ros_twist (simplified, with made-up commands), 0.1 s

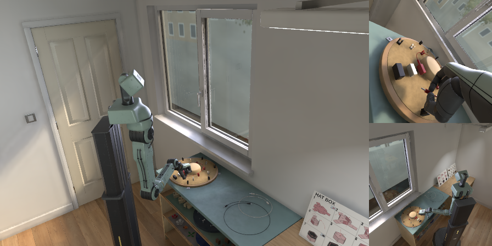R 282 451 60, 27 3 -96, 34 93 12, 0, tips 22 44 128, 26 66 131, 8 54 76, -13 51 68. Base. Camera 434 -1442 1381, -7 91 -41, 100 5 -6

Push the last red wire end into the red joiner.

twist: {linear: {x: -0.038, y: 0.065, z: 0.062}, angular: {x: 0.04, y: 0.14, z: -0.53}}
gripper: {position: 0.000}
thumb: {thumb_x: 0.000, thumb_y: 0.000, thumb_z: 0.000}
index: {index_x: 0.000, index_y: 0.000, index_z: 0.000}
middle: {middle_x: 0.000, middle_y: 0.000, middle_z: 0.000}
ring: {ring_x: 0.000, ring_y: 0.000, ring_z: 0.000}
cmd_vel: {linear: {x: 0.000, y: 0.000}, angular: {z: 0.00}}
